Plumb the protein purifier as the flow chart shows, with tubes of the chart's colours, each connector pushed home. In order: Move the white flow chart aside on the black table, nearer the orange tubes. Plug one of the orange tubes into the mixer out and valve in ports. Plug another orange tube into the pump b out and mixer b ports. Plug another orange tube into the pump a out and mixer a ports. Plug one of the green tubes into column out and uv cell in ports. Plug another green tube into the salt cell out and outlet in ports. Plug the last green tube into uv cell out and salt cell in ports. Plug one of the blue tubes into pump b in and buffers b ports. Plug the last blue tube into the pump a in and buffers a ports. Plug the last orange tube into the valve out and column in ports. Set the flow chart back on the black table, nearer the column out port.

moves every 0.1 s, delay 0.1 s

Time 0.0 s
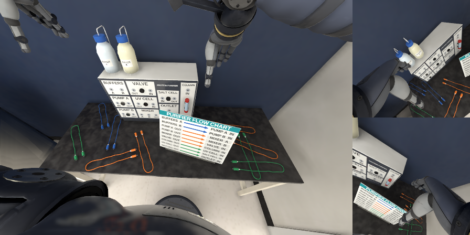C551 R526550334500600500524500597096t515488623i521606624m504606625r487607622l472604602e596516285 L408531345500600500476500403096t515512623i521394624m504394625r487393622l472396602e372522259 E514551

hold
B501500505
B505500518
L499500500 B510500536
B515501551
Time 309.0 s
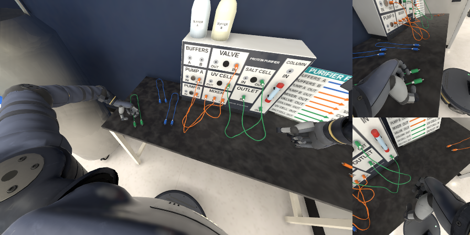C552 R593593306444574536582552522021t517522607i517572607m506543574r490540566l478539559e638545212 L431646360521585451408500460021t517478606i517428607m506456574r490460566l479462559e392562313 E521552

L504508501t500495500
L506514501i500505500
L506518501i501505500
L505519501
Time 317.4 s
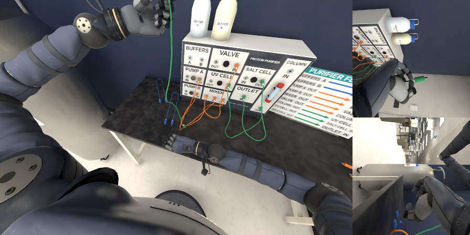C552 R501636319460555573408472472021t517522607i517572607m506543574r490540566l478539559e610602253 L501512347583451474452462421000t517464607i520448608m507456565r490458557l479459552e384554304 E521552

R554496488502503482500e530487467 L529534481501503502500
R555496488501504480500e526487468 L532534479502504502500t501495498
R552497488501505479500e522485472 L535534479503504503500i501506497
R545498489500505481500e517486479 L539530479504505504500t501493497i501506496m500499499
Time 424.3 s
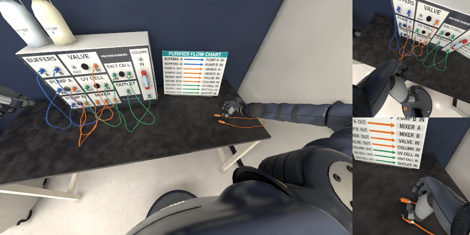C552 R573644373448585510519500598021t516522607i517572607m506543574r490540566l479539559e627556289 L408557303567574507564448443021t517478607i517428608m506456574r490460566l479461559e366557226 E478552

Re500500500
Re500500500
Re500500500
Re500500500
Re500500500
Re500500500
Re500500500
Re500500500
Re500500500
R500501500e500500501
R500504501e497497506
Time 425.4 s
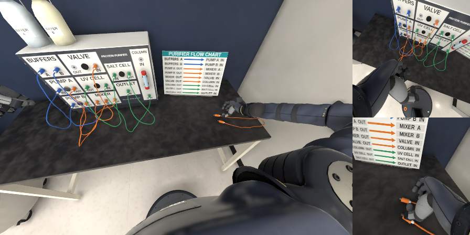C552 R573644374448585510519500598021t516522607i517572607m506543574r490540566l479539559e627556289 L408557303567574507564448443021t517478607i517428608m506456574r490460566l479461559e366557226 E478552

R500509503e497501509
R501514504
R500515504
R500508502 Le500497498
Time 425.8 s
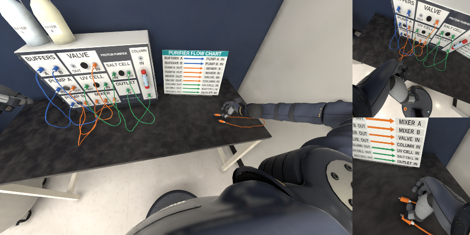C552 R573646375448585510519500598021t516522607i517572607m506543574r490540566l479539559e626556292 L408554303567574507564448443021t517478607i517428608m506456574r490460566l479461559e366556227 E478552

R500502501
hold
hold
hold
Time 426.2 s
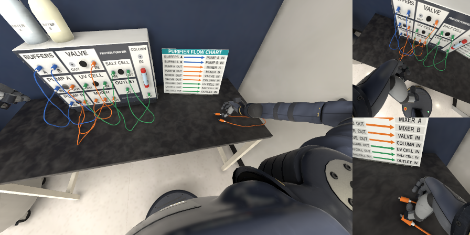C552 R573646375448585510519500598021t516522607i517572607m506543574r490540566l479539559e626556293 L408553303567574507564448443021t517478607i517428608m506456574r490460566l479461559e366554226 E478552

R500500501
hold
hold
hold
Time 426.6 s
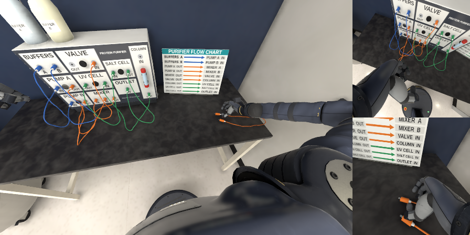C552 R573646376448585510519500598021t516522607i517572607m506543574r490540566l479539559e626556293 L408553303567574507564448443021t517478607i517428608m506456574r490460566l479461559e366554226 E478552

hold
hold
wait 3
Re501502499
hold
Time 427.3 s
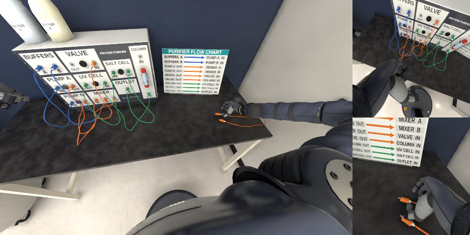C552 R573646375448585510519500598021t516522607i517572607m506543574r490540566l479539559e626556293 L408553303567574507564448443021t517478607i517428608m506456574r490460566l479461559e366554226 E478551

hold
hold
R500499500
hold
